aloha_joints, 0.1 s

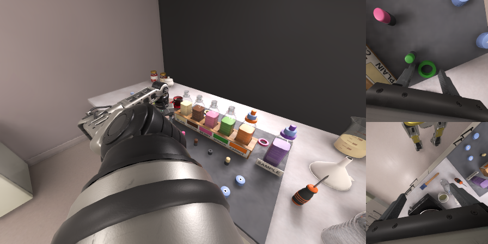R joints 137 26 -96 97 -47 100 -108, 340 -72 380, 0 0 -100, 0 100 0, 110. L joints -55 47 69 93 -113 96 -135, 119 640 32, 0 0 -100, -99 15 0, 59. Torso joints 475. Base. Head 74 37. Camera 64 84 463, 22 77 -60, 96 -28 0
[-0.961, 0.828, 1.197, 1.620, -1.969, 1.684, -2.358, 0.54, 2.383, 0.458, -1.674, 1.695, -0.815, 1.737, -1.878, 1.00, 0.475, 0.000, 0.000, 0.000, 1.287, 0.642]

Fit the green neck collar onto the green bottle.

[-0.956, 0.824, 1.177, 1.613, -1.974, 1.665, -2.361, 0.54, 2.383, 0.459, -1.674, 1.695, -0.815, 1.737, -1.878, 1.00, 0.475, 0.000, 0.000, 0.000, 1.285, 0.642]
